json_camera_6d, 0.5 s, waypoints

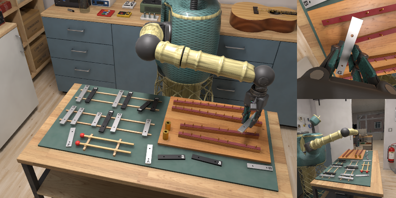R 448 93 1275, -1 80 61, -73 -42 54, 23. Base. Camera 977, 1 -79 -61
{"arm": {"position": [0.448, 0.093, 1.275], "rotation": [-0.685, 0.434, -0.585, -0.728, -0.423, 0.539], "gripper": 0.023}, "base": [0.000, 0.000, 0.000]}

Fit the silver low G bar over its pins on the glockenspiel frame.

{"arm": {"position": [0.527, 0.038, 1.368], "rotation": [-0.238, 0.593, -0.769, -0.971, -0.147, 0.187], "gripper": 0.014}, "base": [0.000, 0.000, 0.000]}
